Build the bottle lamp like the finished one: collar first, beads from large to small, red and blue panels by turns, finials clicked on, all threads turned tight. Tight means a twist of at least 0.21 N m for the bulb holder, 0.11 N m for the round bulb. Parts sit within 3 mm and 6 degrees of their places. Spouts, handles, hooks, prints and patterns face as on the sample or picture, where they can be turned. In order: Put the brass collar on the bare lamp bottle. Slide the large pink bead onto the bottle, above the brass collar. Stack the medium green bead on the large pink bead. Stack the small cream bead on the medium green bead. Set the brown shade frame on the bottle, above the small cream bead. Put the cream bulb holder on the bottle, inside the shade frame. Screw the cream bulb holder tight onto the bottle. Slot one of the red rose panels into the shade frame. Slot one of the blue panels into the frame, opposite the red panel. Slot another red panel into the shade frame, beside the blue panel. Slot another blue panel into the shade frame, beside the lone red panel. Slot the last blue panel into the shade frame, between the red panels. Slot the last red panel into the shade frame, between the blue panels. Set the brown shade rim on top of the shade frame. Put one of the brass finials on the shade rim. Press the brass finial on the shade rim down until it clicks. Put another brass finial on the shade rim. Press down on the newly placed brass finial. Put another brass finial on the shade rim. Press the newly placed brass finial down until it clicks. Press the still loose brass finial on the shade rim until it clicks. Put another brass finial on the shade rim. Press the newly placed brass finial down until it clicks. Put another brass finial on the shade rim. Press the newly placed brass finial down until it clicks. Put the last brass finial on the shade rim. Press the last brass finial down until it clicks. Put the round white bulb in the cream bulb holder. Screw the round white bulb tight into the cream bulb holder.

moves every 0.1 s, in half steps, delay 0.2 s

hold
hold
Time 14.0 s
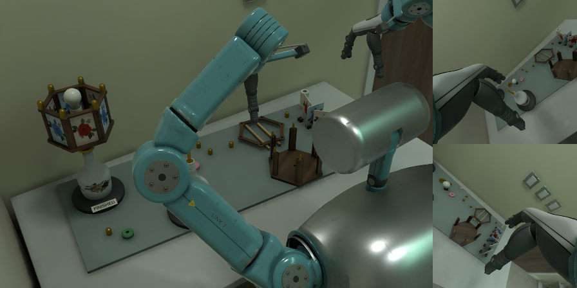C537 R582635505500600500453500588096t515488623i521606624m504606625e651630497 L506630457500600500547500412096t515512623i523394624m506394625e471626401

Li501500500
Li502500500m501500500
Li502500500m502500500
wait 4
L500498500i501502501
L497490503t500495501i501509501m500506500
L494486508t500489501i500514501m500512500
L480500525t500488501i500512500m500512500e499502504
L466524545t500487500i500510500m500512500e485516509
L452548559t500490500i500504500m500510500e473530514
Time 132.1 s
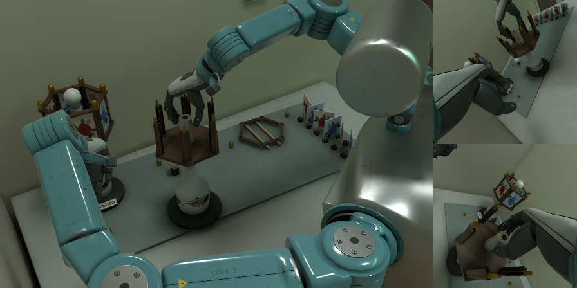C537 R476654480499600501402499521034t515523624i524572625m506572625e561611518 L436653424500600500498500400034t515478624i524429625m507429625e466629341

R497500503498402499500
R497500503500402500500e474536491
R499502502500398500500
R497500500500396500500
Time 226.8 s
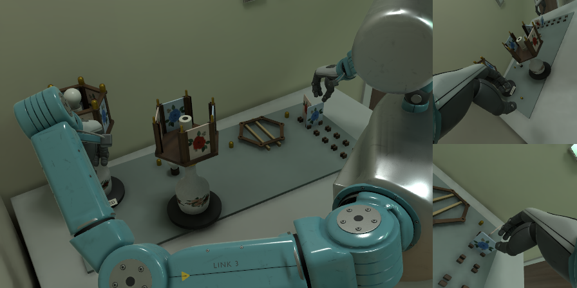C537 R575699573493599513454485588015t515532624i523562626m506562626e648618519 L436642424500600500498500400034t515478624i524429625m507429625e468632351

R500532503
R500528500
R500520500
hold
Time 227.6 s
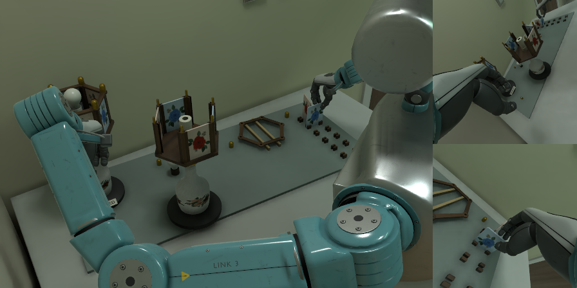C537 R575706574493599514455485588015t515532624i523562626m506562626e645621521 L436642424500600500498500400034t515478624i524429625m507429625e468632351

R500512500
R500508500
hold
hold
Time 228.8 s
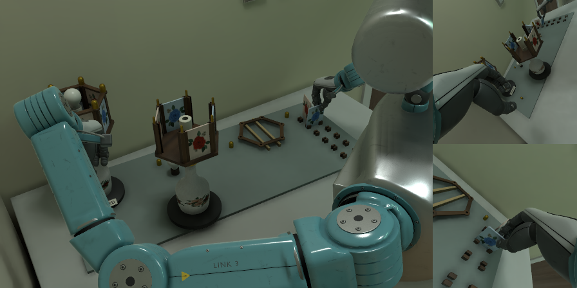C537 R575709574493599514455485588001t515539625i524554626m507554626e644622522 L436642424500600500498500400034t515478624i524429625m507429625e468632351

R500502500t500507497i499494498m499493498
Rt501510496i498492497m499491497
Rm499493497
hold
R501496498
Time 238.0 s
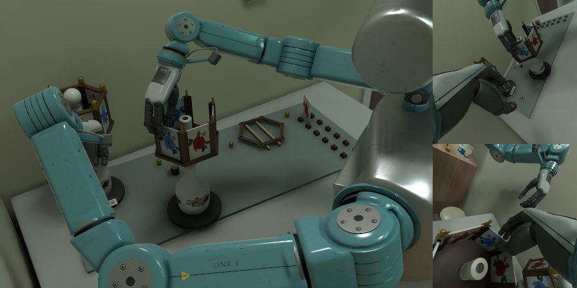C537 R464648468494600495449493414014t515532624i524562625m507562626e542627499 L436642424500600500498500400034t515478624i524429625m507429625e468632351

R520442526500516500500e519468531
R532458544501528498500e538486552
R535478552498536499500
R533494548498538499500
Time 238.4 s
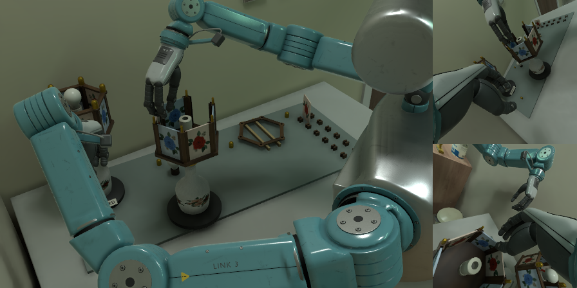C537 R469637474493600496437493423014t515532624i524562625m507562626e546621504 L436642424500600500498500400034t515478624i524429625m507429625e468632351

R533504542500538500500
R534508541500538500500
R534510541500538500500
R534510541498538499500
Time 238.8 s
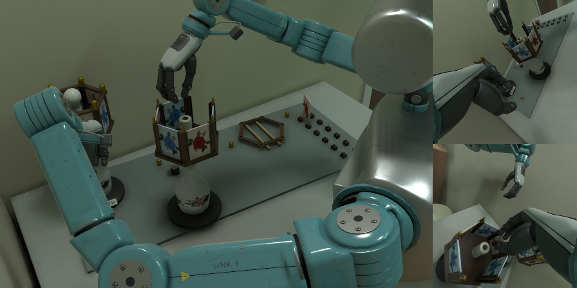C537 R475637482493600498420493440014t515532624i524562625m507562626e557625515 L436642424500600500498500400034t515478624i524429625m507429625e468632351

R532514539498538499500
R532514539500538500500
R534514538500538500500
R534516538500536500500
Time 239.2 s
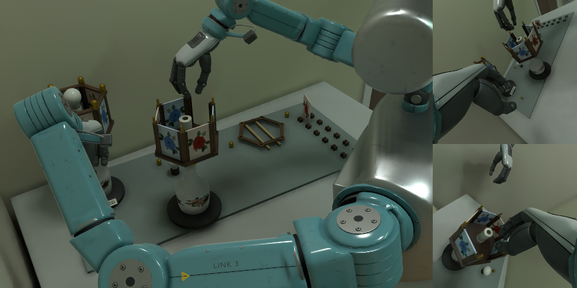C537 R483640492492600500406492468014t515532624i524562625m507562626e567627522 L436642424500600500498500400034t515478624i524429625m507429625e468632351

R534516538498536499500e546502522
R534516538498538499500e543498520
R534516538501538498500
R534518538501538498500
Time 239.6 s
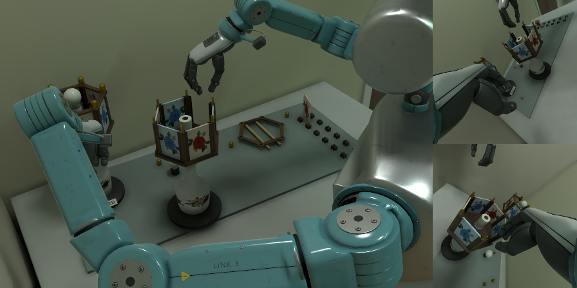C537 R490644500492600501400492495014t515532624i524562625m507562626e577628527 L436642424500600500498500400034t515478624i524429625m507429625e468632351

R532518536500538500500
R532518536500538500500
R534518538500538500500
R535518536500538500500
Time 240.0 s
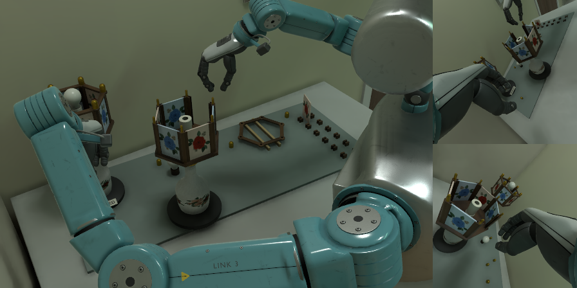C537 R497647508493600503403492523014t515532624i524562625m507562626e584629529 L436642424500600500498500400034t515478624i524429625m507429625e468632351

R533520535500536500500
R533520535498536499500
R532520536498538499500
R533520535501538498500
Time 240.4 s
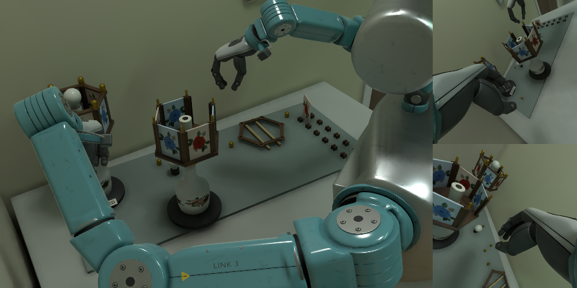C537 R504651514494600504411493545014t515532624i524562625m507562626e591630531 L436642424500600500498500400034t515478624i524429625m507429625e468632351

R535520536501538498500
R533518535500538500500
R532520536500538500500
R533520535500538500500e514498501
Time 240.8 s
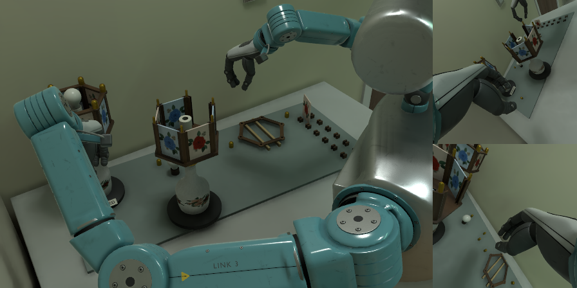C537 R511655522495600506427493568014t515532624i524562625m507562626e595632531 L436642424500600500498500400034t515478624i524429625m507429625e468632351

R533520535500536500500
R532518534500534500500
R519512521501522498500
R506504508
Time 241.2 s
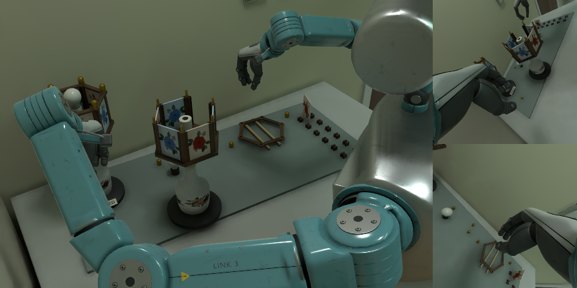C537 R518659529497600506448493585014t515532624i524562625m507562626e598632532 L436642424500600500498500400034t515478624i524429625m507429625e468632351

hold
R500500500500500500500
hold
R506506508500508500500
R521514522500522500500
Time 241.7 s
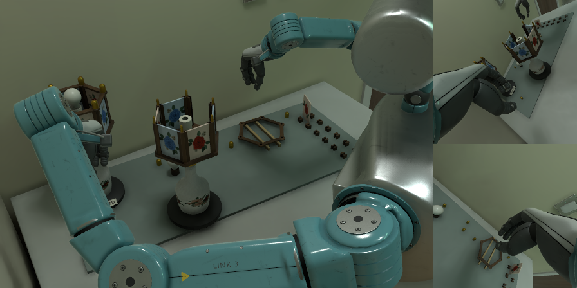C537 R519660530497600507451492587014t515532624i524562625m507562626e598632532 L436642424500600500498500400034t515478624i524429625m507429625e468632351

R530518532500534500500
R533520535500538500500
R533522535500538500500
R532522536500538500500
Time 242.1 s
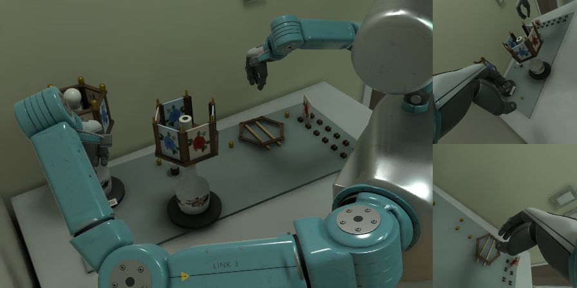C537 R524663536499600507470493595014t515532624i524562625m507562626e600634531 L436642424500600500498500400034t515478624i524429625m507429625e468632351

R532520536500538500500
R533520535500538500500
R533522535500538500500
R532522536500538500500
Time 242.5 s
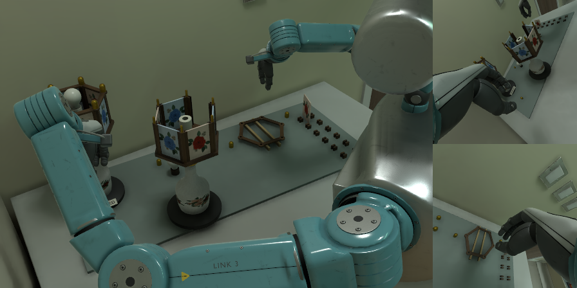C537 R530667543500600507494493600014t515532624i524562625m507562626e602635531 L436642424500600500498500400034t515478624i524429625m507429625e468632351

R532522536500538500500e507498501
R533520535500538500500e506488502
R533520535501538498500e503484503
R532522536501538498500e503486503
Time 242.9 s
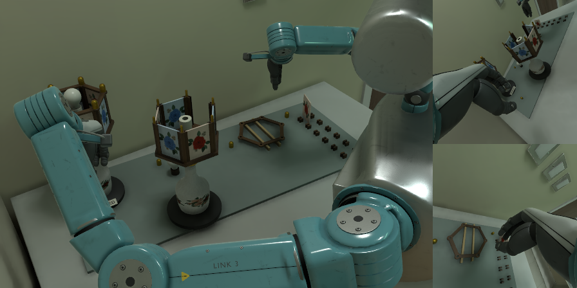C537 R538672551502600506525493597014t515532624i524562625m507562626e603635531 L436642424500600500498500400034t515478624i524429625m507429625e468632351

R532522536500538500500e502490501
R532522536500536500500e502492501
R532522536502536501500e499492502
R531524535502538501500e497496500
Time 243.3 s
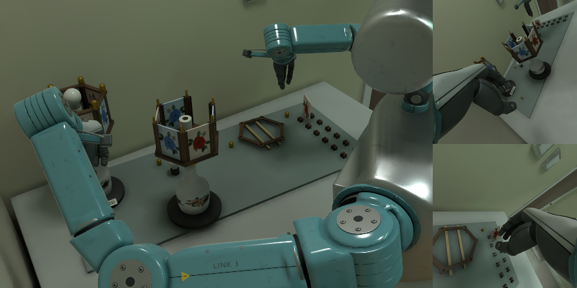C537 R545676558504600506548493588014t515532624i524562625m507562626e603633532 L436642424500600500498500400034t515478624i524429625m507429625e468632351

R531524535500538500500e493500499
R531524535500538500500
R531524535500538500500
R531524535500536500500
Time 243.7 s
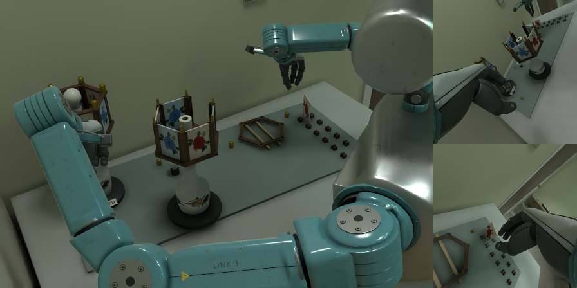C537 R552682566505600504572493569014t515532624i524562625m507562626e602633532 L436642424500600500498500400034t515478624i524429625m507429625e468632351

R531526535500536500500
R529526537503538500500
R529528537503538500500
R529530537500536500500
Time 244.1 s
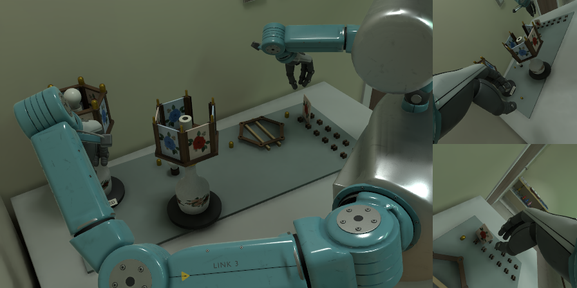C537 R558687573506600503587493549014t515532624i524562625m507562626e599635531 L436642424500600500498500400034t515478624i524429625m507429625e468632351

R529534537500532500500
R528540536500526500500
R521540528503518500500
R512532517503510500500
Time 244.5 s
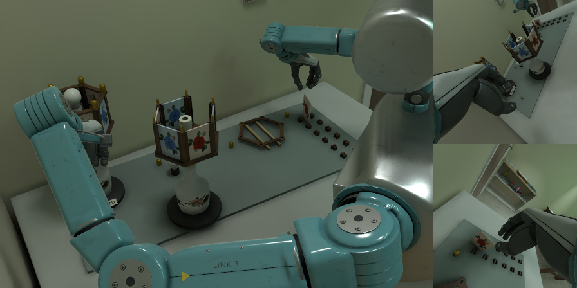C537 R564694580507600501596493526014t515532624i524562625m507562626e593638530 L436642424500600500498500400034t515478624i524429625m507429625e468632351

R505520509
hold
R500502500500500500500
hold
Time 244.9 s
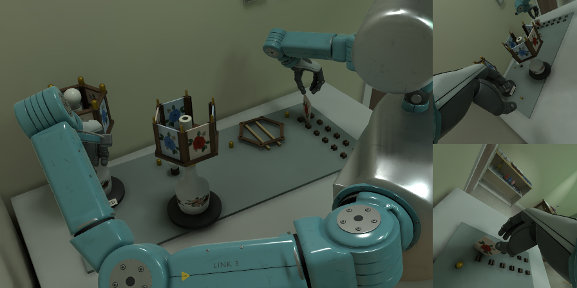C537 R567700584507600502598493519014t515532624i524562625m507562626e590640529 L436642424500600500498500400034t515478624i524429625m507429625e468632351

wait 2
R500510500
R500522500
R498534499
R500542497
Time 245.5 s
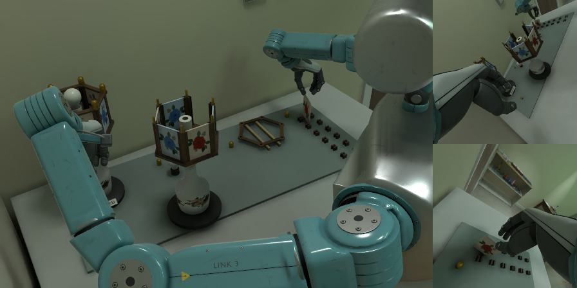C537 R567701584507600501598493519014t515532624i524562625m507562626e589641528 L436642424500600500498500400034t515478624i524429625m507429625e468632351

R501538498
R500528500
hold
R500504500
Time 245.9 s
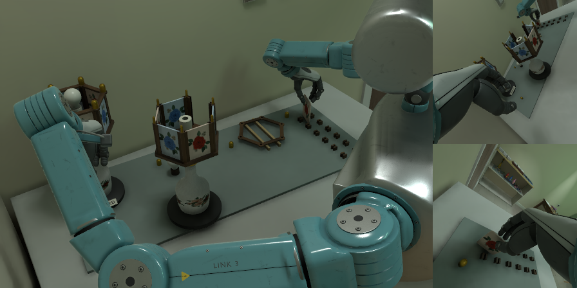C537 R567709583507600501598493519014t515532624i524562625m507562626e587644527 L436642424500600500498500400034t515478624i524429625m507429625e468632351

hold
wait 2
Rt500505500i500495500m500494499
hold
Rt500505500i500495500m500494500
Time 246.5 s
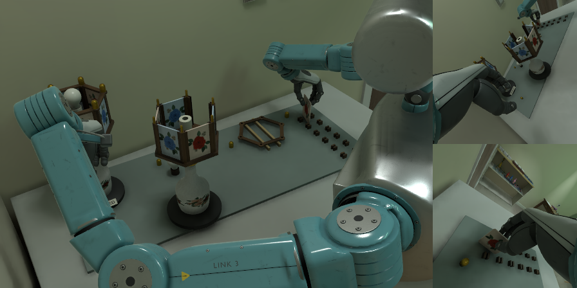C537 R567710583507600501598493519014t515532624i524561625m507562626e586645527 L436642424500600500498500400034t515478624i524429625m507429625e468632351

Rt500505500i500495500m500495500
Rt500505500i500495500m500495500
Rt500505500i500495500m500495500
Rt500504498i500499499m500498499
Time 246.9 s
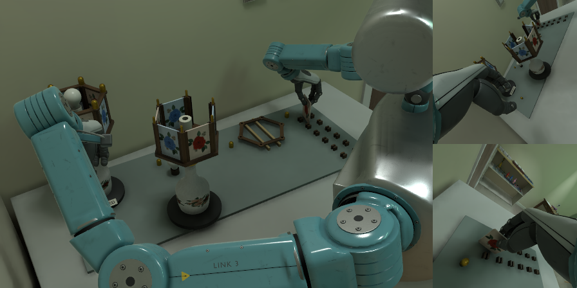C537 R567710583507600501598493519001t515538625i524555626m507554626e586645527 L436642424500600500498500400034t515478624i524429625m507429625e468632351

Rt501509496i499497498m499497497
Rt501513494i498496497m499496496
Rt501512496m499495497
Ri499495498
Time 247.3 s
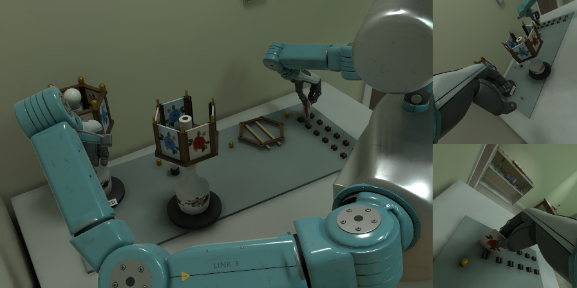C537 R567710583507600501598493519000t515540624i524554625m506553625e586645527 L436642424500600500498500400034t515478624i524429625m507429625e468632351

Ri499494498
hold
hold
R500492500
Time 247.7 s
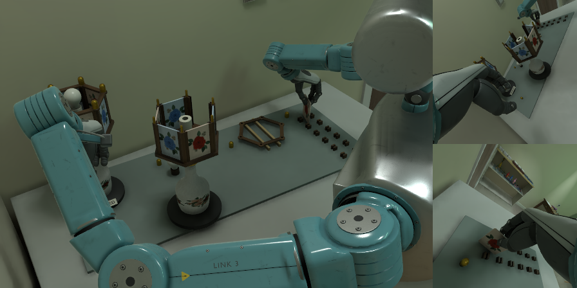C537 R567710583507600501598493519000t515540624i524554625m506554625e586645527 L436642424500600500498500400034t515478624i524429625m507429625e468632351

R500482500
R500466500500498500500e517478511
R497452497500496500500
R489442488500488500500
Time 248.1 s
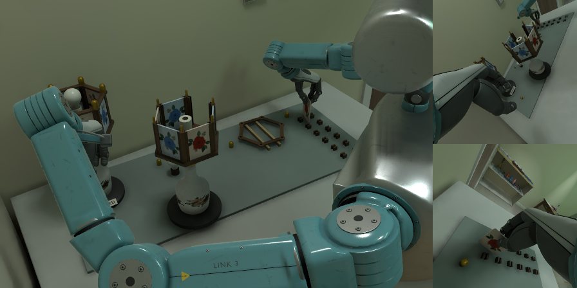C537 R566707583507600501598493520000t515540624i524554625m506554625e588642528 L436642424500600500498500400034t515478624i524429625m507429625e468632351

R481440479500478500500
R479448475500470500500
R477458474498464499500
R477464474498462499500
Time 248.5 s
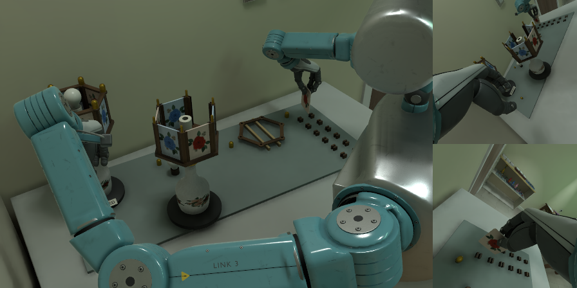C537 R564695581507600503595493531000t515540624i524554625m506554625e596637530 L436642424500600500498500400034t515478624i524429625m507429625e468632351

R476466475499462502500
R476468475499462502500
R476470473500460500500
R476472473500460500500
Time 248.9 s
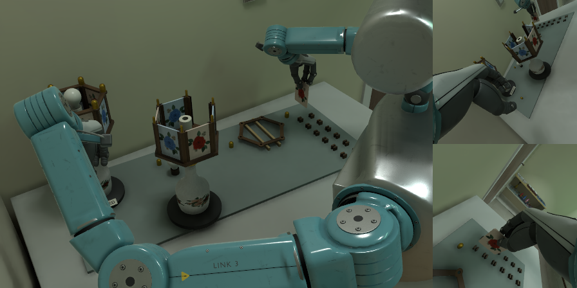C537 R558687575505600504581493559000t515540624i524554625m506554625e603634531 L436642424500600500498500400034t515478624i524429625m507429625e468632351

R476470473498462499500
R474470471498462499500e516480503
R476470473500462500500
R476472473499462502500
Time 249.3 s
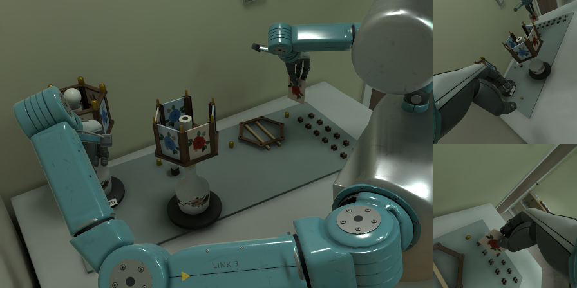C537 R554681570505600506563493577000t515540624i524554625m506554625e607631532 L436642424500600500498500400034t515478624i524429625m507429625e468632351

R476472473499462502500
R473472473500462500500
R473472473500462500500
R474472471500462500500
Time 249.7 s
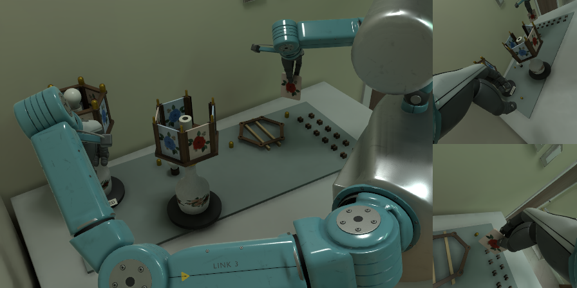C537 R548675564503600507539493592000t515540624i524554625m506554625e610629532 L436642424500600500498500400034t515478624i524429625m507429625e468632351

R474474471500462500500
R474474471498462499500
R474474471497462500500
R474472471499462502500
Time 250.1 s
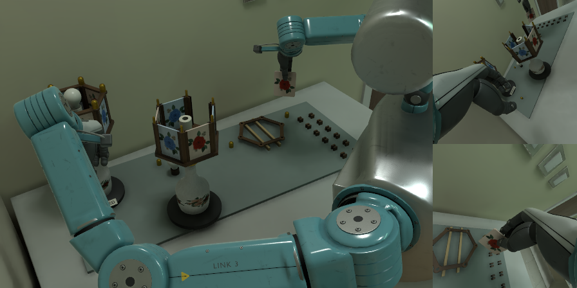C537 R543670558501600508512492599000t515540624i524554625m506554625e612627532 L436642424500600500498500400034t515478624i524429625m507429625e468632351

R474472471500462500500
R474474471500460500500
R474474471500460500500
R474474471499462502500
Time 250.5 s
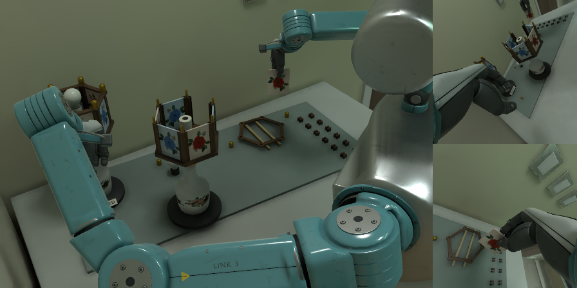C537 R536663551499600507480493598000t515540624i524554625m506554625e614626532 L436642424500600500498500400034t515478624i524429625m507429625e468632351

R471474472499462502500
R471474472500462500500e503484500
R474474471500462500500e503486500
R474472471500462500500
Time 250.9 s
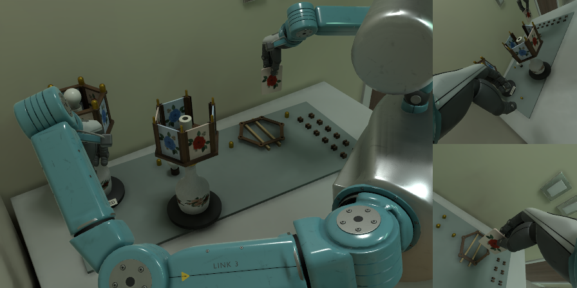C537 R531658546497600506457493590000t515540624i524554625m506554625e615624532 L436642424500600500498500400034t515478624i524429625m507429625e468632351

R476476473499464502500
R483484483499476502500
hold
hold
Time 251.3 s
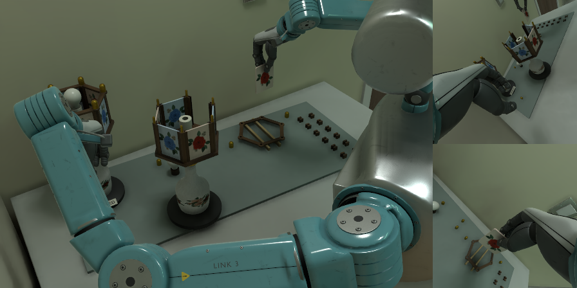C537 R526653540495600505434493575000t515540624i524554625m506554625e615622532 L436642424500600500498500400034t515478624i524429625m507429625e468632351

hold
hold
R489490488500484500500
R479480475500468500500
R473474470500462500500
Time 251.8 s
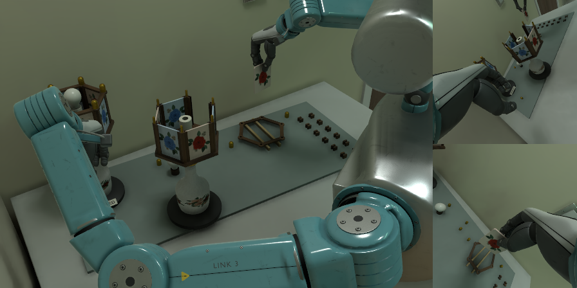C537 R525652539495600505431493572000t515540624i524554625m506554625e615622532 L436642424500600500498500400034t515478624i524429625m507429625e468632351

R473472470500462500500
R473474470500462500500
R471474472500462500500
R471474472500460500500
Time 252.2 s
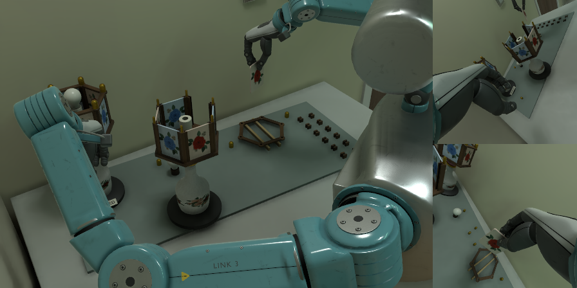C537 R520647533494600504415493553000t515540624i524554625m506554625e612621532 L436642424500600500498500400034t515478624i524429625m507429625e468632351

R474476471500460500500
R474476471499462502500
R473474470499462502500
R471474472500462500500
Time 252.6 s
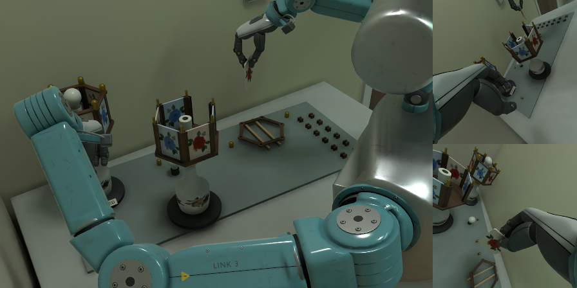C537 R513642526493600502403493524000t515540624i524554625m506554625e607621532 L436642424500600500498500400034t515478624i524429625m507429625e468632351

R473476470500462500500e463488498
R473476470500462500500e466490498
R473476470500462500500e457490496
R471476472500462500500e455492495
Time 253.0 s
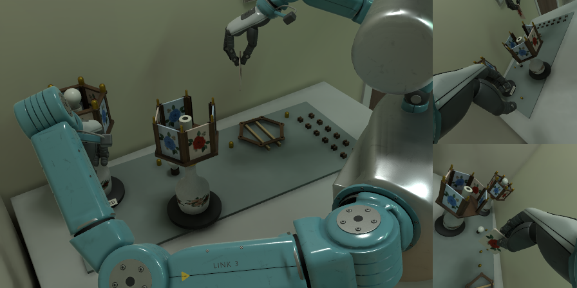C537 R508637521493600500400493499000t515540624i524554625m506554625e600619532 L436642424500600500498500400034t515478624i524429625m507429625e468632351

R471476472500460500500
R473478470500460500500
R471478469500462500500
R471478469500462500500
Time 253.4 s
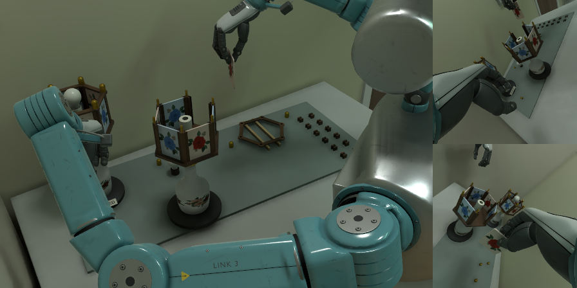C537 R502632515493600498405493471000t515540624i524554625m506554625e590617531 L436642424500600500498500400034t515478624i524429625m507429625e468632351

R471478469500462500500
R471478469500462500500
R470478470500462500500
R470480470500462500500
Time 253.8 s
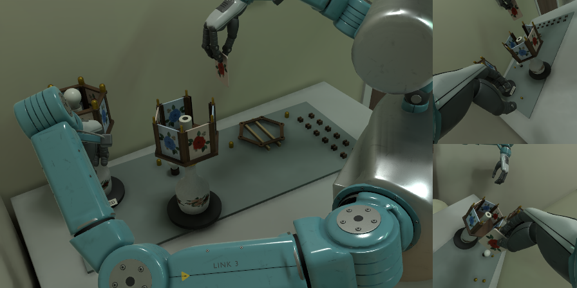C537 R495627507495600496418493443000t515540624i524554625m506554625e578615527 L436642424500600500498500400034t515478624i524429625m507429625e468632351

R471482469500462500500
R470484468500464500500
R468488466502468501500
R468498466502476501500
